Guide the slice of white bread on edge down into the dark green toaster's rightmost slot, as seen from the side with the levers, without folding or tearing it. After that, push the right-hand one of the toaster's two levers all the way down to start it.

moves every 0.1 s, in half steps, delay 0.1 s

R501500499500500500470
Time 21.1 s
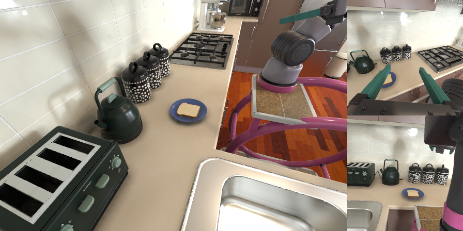C542 R593533404430534563569508572080e699482433

R476516502486508503500
R438542506463518506500
R411562508449526509500
R405568508445532510500
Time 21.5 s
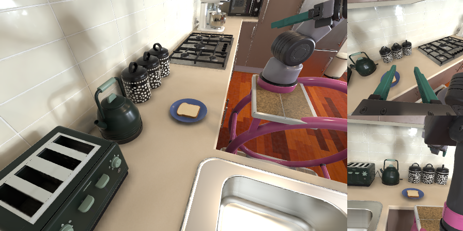C542 R584539405435543562575521563050e694478429

R405570508446536512500
R407570509448538513500
R410570509449538515500
R412568509451540516500
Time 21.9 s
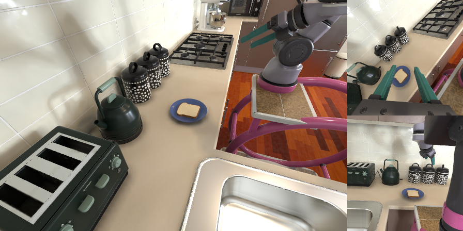C542 R565554408447561558584546528050e672468419

R419564508455540515500
R428560508461538515500
R438554506466534512500
R451544505473530510500
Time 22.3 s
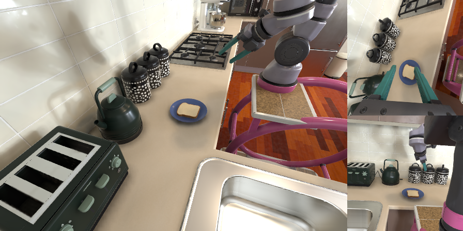C542 R548567410455573552581558488050e643461419

R456538505476526510500e354502595
R451544505472532512500
R442556505466540514500
R435568509465548516500
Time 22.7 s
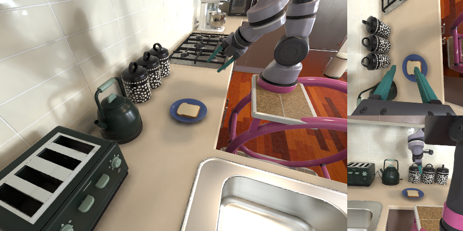C542 R537577411461580546570558458050e611461437

R435570509463550517500
R436570508462552519500e404544546
R442566508462552519500e417546545
R446566506463552517500
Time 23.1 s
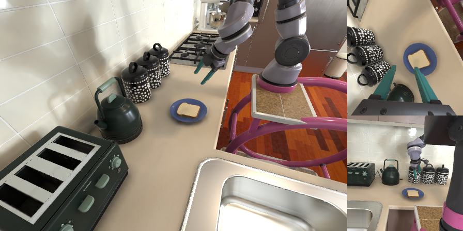C542 R524592413466587536540548422050e586470448

R452566506463550517500
R458566506465550516500
R463564506465550516500
R469560503465548516500e452546543
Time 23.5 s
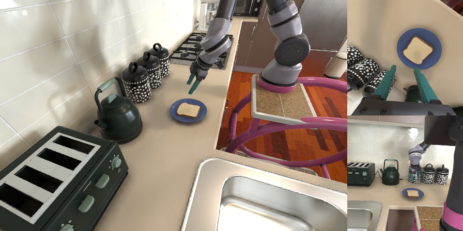C542 R513607414468591526503528404050e572480456

R476554502468544513500
R482546502472540512500
R487538502476532510500
R494524500485520507500
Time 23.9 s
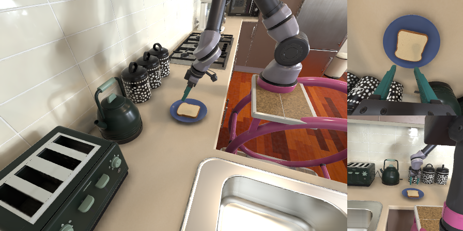C542 R508618415466593516471505405050e563489464

hold
hold
R501496499500500500500
hold
R500500500
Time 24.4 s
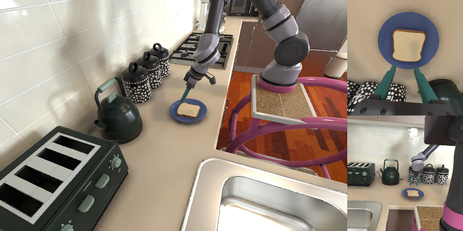C542 R507620415465593513465500406050e561491466

R486512503
R469530506
R456540507
R455542509500498500500
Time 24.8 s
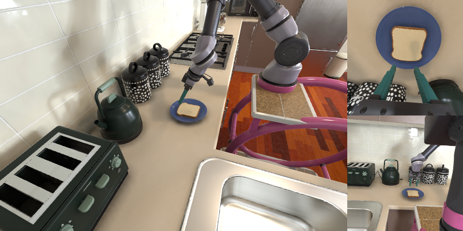C542 R504624416465593513465500406050e558494467

R466544506
R482546504
R497536500e476532504
R508524497
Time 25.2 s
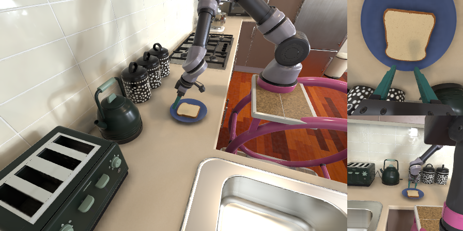C542 R497633417465593513465500406050e551503467

R523510491
R537504486
R542498483
R541498484
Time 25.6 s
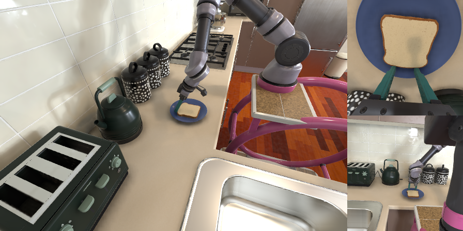C542 R501637416465593513466500406050e549505467

R541498487
R542498485
R541498484
R538498484
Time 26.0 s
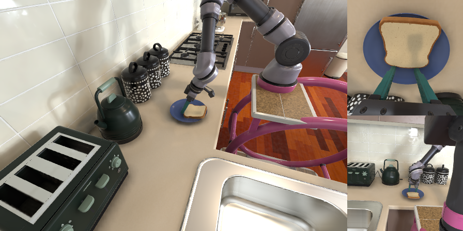C542 R509637413465593513465500406050e549504465

R535498487
R531496488503500500503
R521470484515500493503
R515438476532500484503e513458421
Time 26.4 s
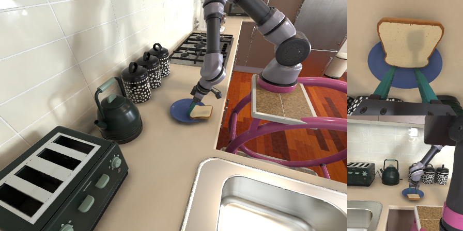C542 R516637410465593513466501406050e549503462

R524434462544500478503e506468391
R539452454548502477503e490492376
R548470449549502475500e482514367
R549478450549502475500e479528364
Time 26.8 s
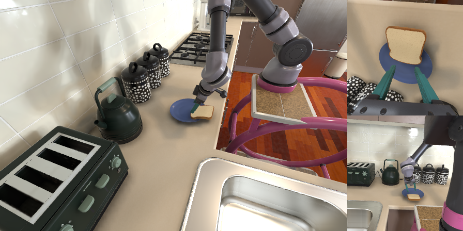C542 R521626404477589539467530410053e550497442

R546486450549502475500e480542363
R543492450549502475500e485554362
R538502450549500475500e490566361
R535508453549500478500e497574363
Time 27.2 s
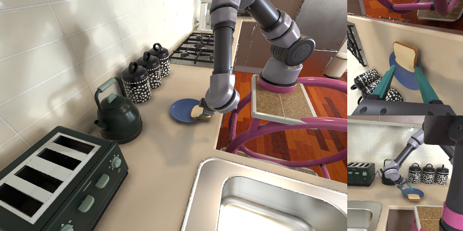C542 R530623393492573568475565428053e546505414

R529514464549502478500e503580371
R527518479548502477500e509584383
R520526497548500477500e513588395
R516530513546500478500e516590407
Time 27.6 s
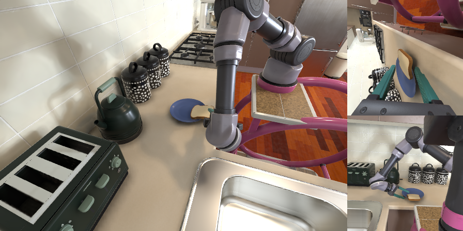C542 R536626386503545589488589456053e547521387

R510522513534500486500e512564439
R506506506514500494500
hold
hold
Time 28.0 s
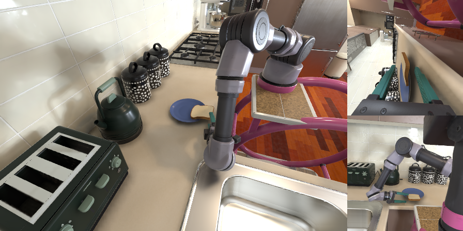C542 R538631387507522597498598478053e549534374

R501498501
hold
hold
R503498503
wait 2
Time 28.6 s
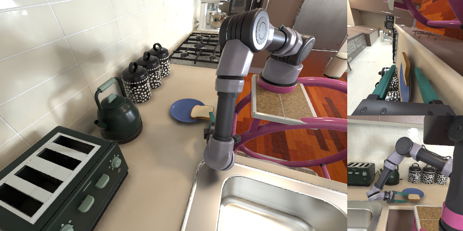C542 R538631387507522597498597478053e549534374

hold
R503496523
R505496547
R505498558
R506500551500500500460
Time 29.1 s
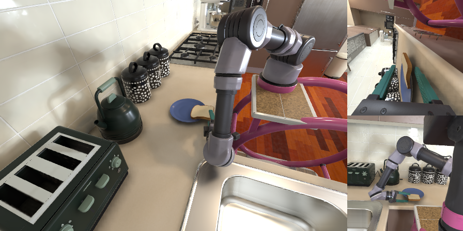C542 R539631392507522597498597478053e547532377

R506498540500500500460
R503498525500500500460
R503498511
R501498504500500500479
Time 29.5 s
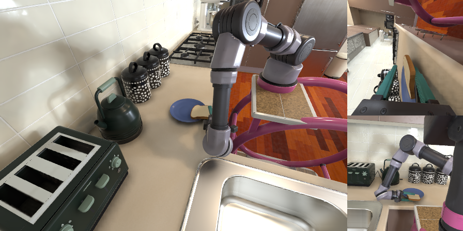C542 R539631401507522597498597478029e545530382

hold
R503498500500500500497
R503498500
R503498500500500500504
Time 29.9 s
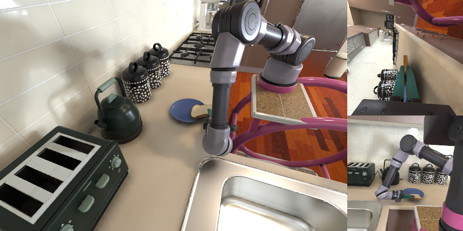C542 R539631401507522597498597478004e545530383

hold
hold
R496484504496494479500
R487470507494488458500
R485464510492484448500
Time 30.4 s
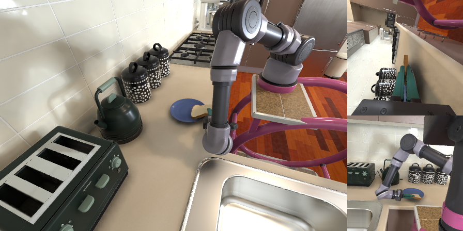C542 R539629402506524597509597476004e545529383

R485464510492484448500
R482466510492486448500
R479466510491486449497e506468523
R475464506491484449500e506468523
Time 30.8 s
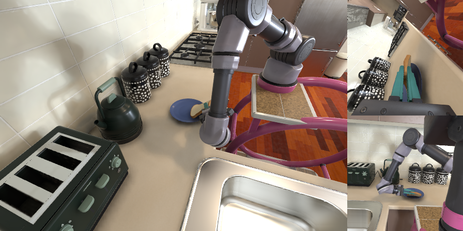C542 R535622404505527596547584474007e547521386

R475462500492482448500e510468515
R469454489497480452508
R463446481497478458510
R459438468497476460505
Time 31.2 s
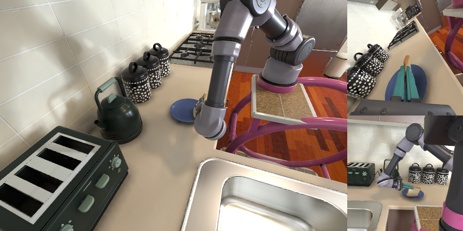C542 R528614403503530595577560479003e550514389

R454434461498474462500
R453434454500472460500
R450432451500472463500
R444432448500470469500
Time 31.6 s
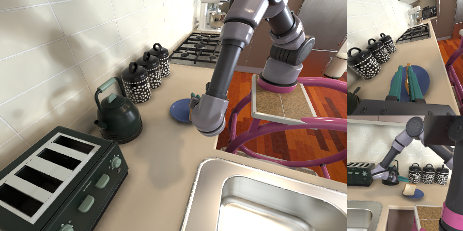C542 R518600394494532595594535494006e557507386

R439434445500468475500
R432434441503466486500e525486486
R424434437504462496500
R419434434503460500500
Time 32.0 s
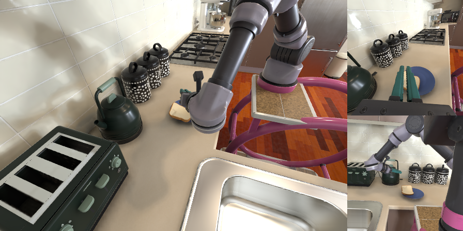C542 R504586382477533591596520517006e564502382

R416434429501460501500
R412438427500462503500
R412444427500460503500
R407450429503460503500e492508500
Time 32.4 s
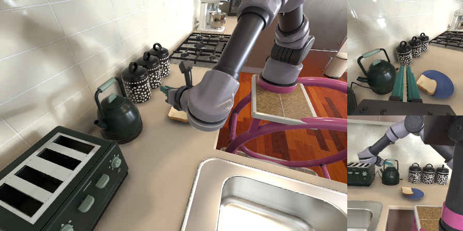C542 R485574367453533582588520543006e567501379

R406456427503460503500
R400466427500460503500
R399472429500460503500
R395480430501460501500
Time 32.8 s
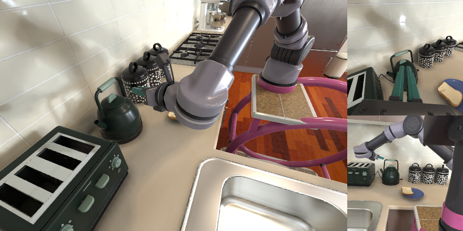C542 R465565351432531566573520566006e565504378

R393488429501460501500
R390492429500460503500e456552505
R392494430500462503500e453560505
R400496436499466501500
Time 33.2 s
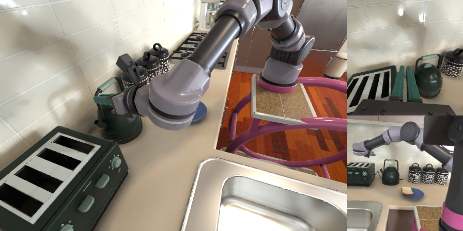C542 R442562336416530546552520583006e558514377

R412496441499470501500
R426496453499480501500
R445498465
R472500480
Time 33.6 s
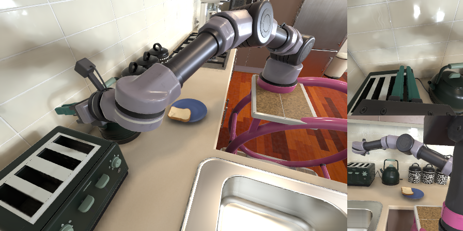C542 R424562325410530531538520590006e550530375

hold
hold
hold
R501498501
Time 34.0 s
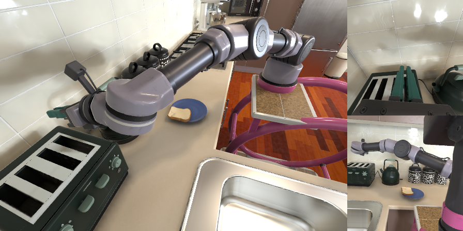C542 R422562323409530531537520591006e549538371

hold
R521510510489506497540
R557532522467520493540
R585544533450530491540
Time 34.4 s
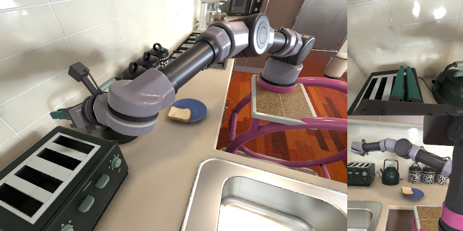C542 R424564324411533532540525588006e549536372

R592550537445534491540e508418547
R590550543445536491535e502432552
R588550544446538492500
R585550547448540493500
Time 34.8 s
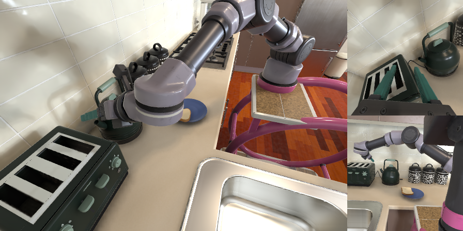C542 R442575332421551536561552560050e551519382

R583548550449542495500
R578548552450544496500
R575546554452546498500e492466559
R573546557455546498500e491472564
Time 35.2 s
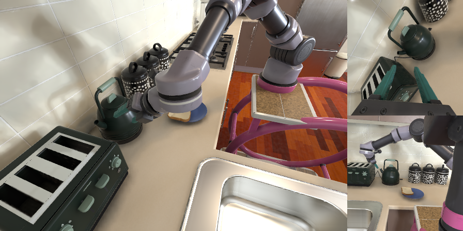C542 R459586342433565536574565518050e552508393

R570546560456546499500e492474565
R564544560458548500500e494476567
R559544563458548500500
R557540565459548502500
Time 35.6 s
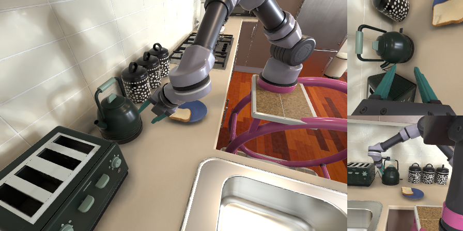C542 R473595355445576534571564472050e550502406

R554540567460548503500
R550540569460548503500
R545538572460550503500e495490582
R540538573460552503500e495496585
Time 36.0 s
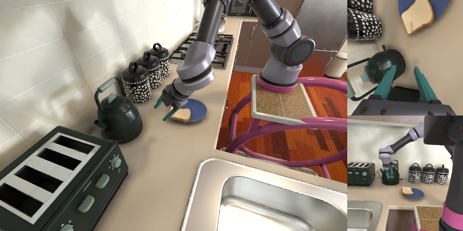C542 R483604369453584528553552433050e550498421

R536540577463552503500e498498585
R532538579463552503500e502498586
R525536580462552505500e504500590
R516532580462552505500e505504592
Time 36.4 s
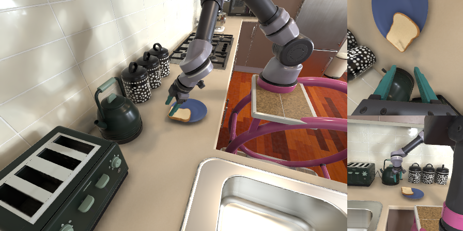C542 R490613386460589520521530407050e550497439

R509532579465550505500e507510590
R502528572469546503500
R498522562473538502500
R498512542480526503500
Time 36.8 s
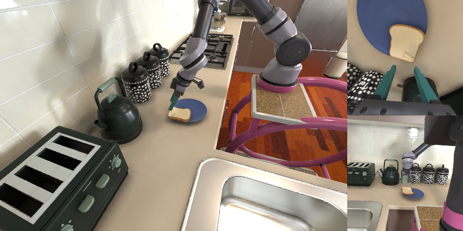C542 R491620402463592511486506401050e551499458

R500504520490512502500
hold
hold
R501498499
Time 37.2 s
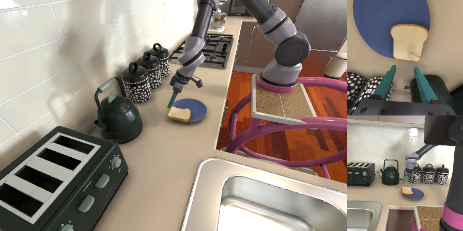C542 R491621406463593508477500403050e553500464

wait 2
R501498496
hold
R501498496
hold
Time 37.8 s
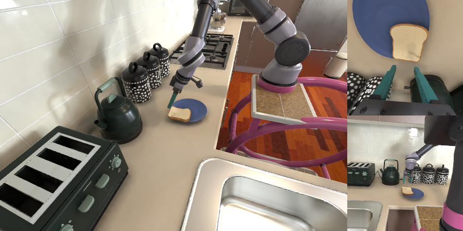C542 R491621405463593508478500403050e552500464

hold
R490514502
R477530503500498500500
R472540503
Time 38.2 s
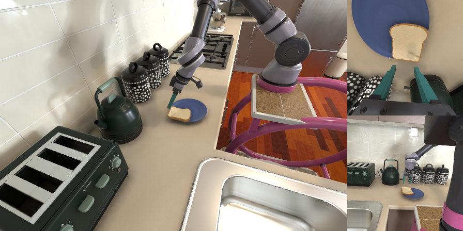C542 R490622405463593508478500403050e551501464

R475538503500498500500
R480540503
R490538502
R500522500
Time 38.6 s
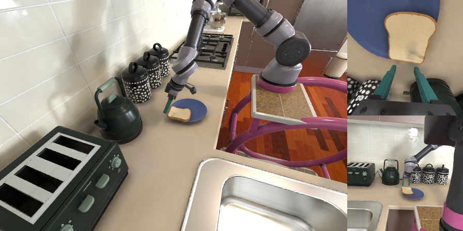C542 R484631406464593508479500402050e546508464

R508506497
R520498494494500503500e504502516
R530500493489500503500
R534502497483500503500
